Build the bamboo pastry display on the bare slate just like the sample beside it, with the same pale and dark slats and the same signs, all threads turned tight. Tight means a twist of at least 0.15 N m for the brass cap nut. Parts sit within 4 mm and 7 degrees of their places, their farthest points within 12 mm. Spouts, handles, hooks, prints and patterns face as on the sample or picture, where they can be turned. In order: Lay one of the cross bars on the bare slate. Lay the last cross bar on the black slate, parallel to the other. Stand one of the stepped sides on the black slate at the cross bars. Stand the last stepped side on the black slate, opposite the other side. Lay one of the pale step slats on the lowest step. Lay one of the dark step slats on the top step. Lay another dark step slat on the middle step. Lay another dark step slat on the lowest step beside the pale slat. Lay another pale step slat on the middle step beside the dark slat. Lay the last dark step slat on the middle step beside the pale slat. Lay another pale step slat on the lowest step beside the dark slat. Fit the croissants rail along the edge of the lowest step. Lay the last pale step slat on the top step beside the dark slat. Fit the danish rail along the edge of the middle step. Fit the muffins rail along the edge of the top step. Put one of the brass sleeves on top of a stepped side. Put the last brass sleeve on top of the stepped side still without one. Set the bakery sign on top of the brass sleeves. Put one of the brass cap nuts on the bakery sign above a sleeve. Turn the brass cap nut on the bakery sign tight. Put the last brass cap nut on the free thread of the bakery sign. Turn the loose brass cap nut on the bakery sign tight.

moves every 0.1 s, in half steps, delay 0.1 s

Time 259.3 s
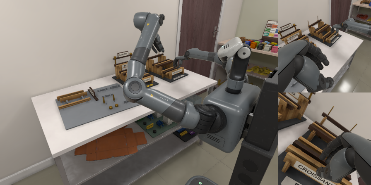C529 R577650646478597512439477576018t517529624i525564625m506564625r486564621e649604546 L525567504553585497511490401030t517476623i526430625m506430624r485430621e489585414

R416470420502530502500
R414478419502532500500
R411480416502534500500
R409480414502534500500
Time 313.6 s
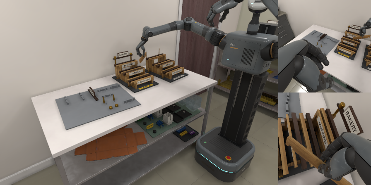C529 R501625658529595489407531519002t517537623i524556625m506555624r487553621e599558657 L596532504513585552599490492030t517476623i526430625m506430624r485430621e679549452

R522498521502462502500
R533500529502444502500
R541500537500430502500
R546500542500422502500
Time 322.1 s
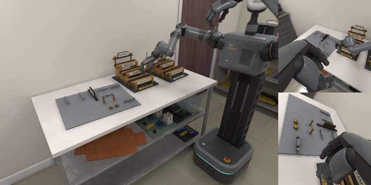C529 R507631567499600498400499505023t517527624i525566624m506566625r486567621e578567640 L594531499511585551599491494030t517476623i526430625m506430624r485430621e675549446

B558502528
L500500498 B562502530
B564502530
B565502529
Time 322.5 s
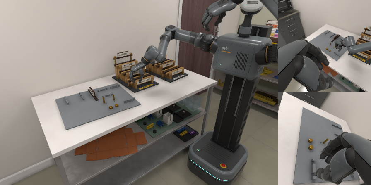C529 R487632532500600499400500495023t517527624i525566624m506566625r486567621e553567615 L579531473507585552599490504030t517476623i526430625m506430624r485430621e666549431

B563502530
B558502527
R502498500 B551501524
B543501520
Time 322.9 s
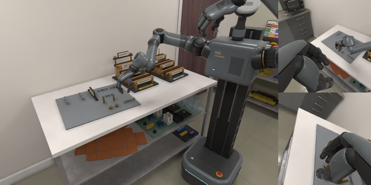C529 R469632497500600499401500486023t517527624i525566624m506566625r486567621e529567585 L566532445502585553599490512030t517476623i526430625m506430624r485430621e657549412

B534501516
R503496507 L504496509 B524500511
B513500505
B504500498
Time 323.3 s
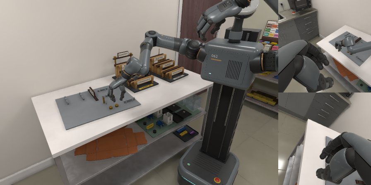C529 R461632476500600499402500481023t517527624i525566624m506566625r486567621e516567568 L560532430499585553598490517030t517476623i526430625m506430624r485430621e653549401

B500500489
B499500474
R499500504 L498500502 B500500460
R495504503500502500500 B500500448
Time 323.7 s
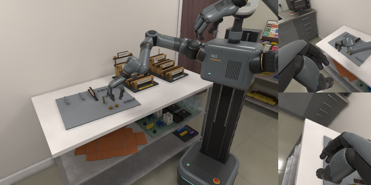C529 R460631482500600499401499484023t517527624i525566624m506566625r486567621e517567571 L558531433501585553599490514030t517476623i526430625m506430624r485430621e649549400

B500500438
L499500504 B500500430
R503498505 B500500425
B500500424
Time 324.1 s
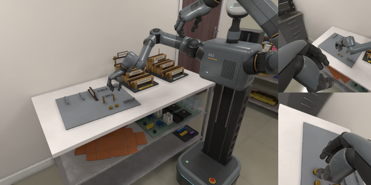C529 R455632513499600499400499503023t517527624i525566624m506566625r486567621e528567591 L543532448510585552599490497030t517476623i526430625m506430624r485430621e628549400

B500500424
B500500427
B500500432
B500500440
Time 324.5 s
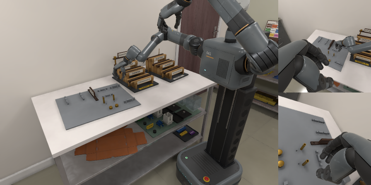C529 R459632555499600499403499525023t517527624i525566624m506566625r486567621e547567614 L529532471522585548596490475030t517476623i526430625m506430624r485430621e601549405

B500500450
R500498498 B500500463
R499498496 B500500476
R499498494 B500500489
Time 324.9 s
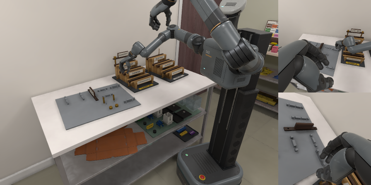C529 R467632582499600499408499540023t517527624i525566624m506566625r486567621e563567627 L523531488529585544591490460030t517476623i526430625m506430624r485430621e584549412

R499498494 L501500494
hold
hold
hold
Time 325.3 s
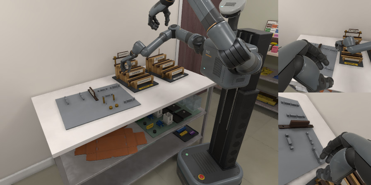C529 R468632584499600499409499542023t517527624i525566624m506566625r486567621e564567628 L523532490530585544590490458030t517476623i526430625m506430624r485430621e582549413

hold
R500502500 L500502500
R500514500e500514500 L500514500e500514500
R500530500e500532500 L500530498e500532500
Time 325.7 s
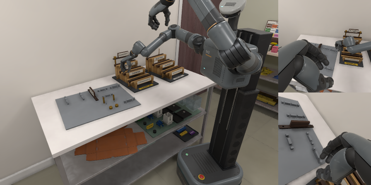C529 R468632584499600499409499542023t517527624i525566624m506566625r486567621e564567628 L523532490530585544590490458030t517476623i526430625m506430624r485430621e582549413

R500546500e500544500 L500546500e500544498
R500552500e498544500 L500552502e501548496
R500548500e500542500 L500548500e500544498
R500542498e500542500 L500542498e500542500
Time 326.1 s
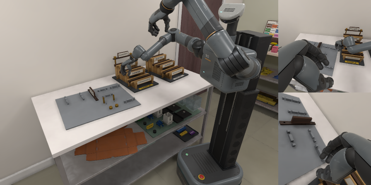C529 R468641584499600499409499542023t517527624i525566624m506566625r486567621e564575628 L523541490530585544590490458030t517476623i526430625m506430624r485430621e582557412

R500536498e502540500 L502536498e500538502
R502526500e502536500 L502526500e499532506
hold
R500500500
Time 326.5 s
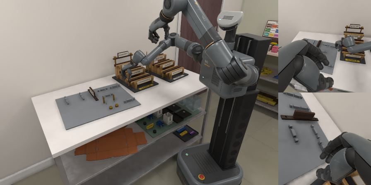C529 R468649584499600499409499542023t517527624i525566624m506566625r486567621e564584628 L523549490530585544590490458030t517476623i526430625m506430624r485430621e582566412

R500498500
L500502498
hold
R495502495500504500500
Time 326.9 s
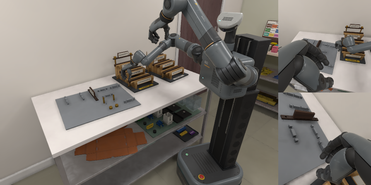C529 R468649584499600499409499542023t517527624i525566624m506566625r486567621e564584628 L523549490530585544590490458030t517476623i526430625m506430624r485430621e582566413

R484502476500514500500
R469502453500528502500
R450506424502546502500
R434510403504560501500
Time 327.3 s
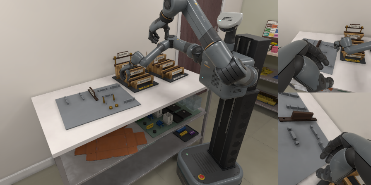C529 R465649581499600499412499548023t517527624i525566624m506566625r486567621e558588624 L523549490530585544590490458030t517476623i526430625m506430624r485430621e582566413

R428514393504564501500
R431518396504564501500
R445524411504554501500e429528338
R457530430504542501500
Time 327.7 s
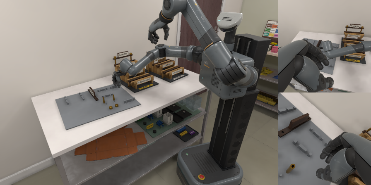C529 R450652559499600503445497583023t517527624i525566624m506566625r486567621e535599596 L523549490530585544590490458030t517476623i526430625m506430624r485430621e582566413

R474532458504528501500
R488530479502514500500
R495516495500506502500
hold
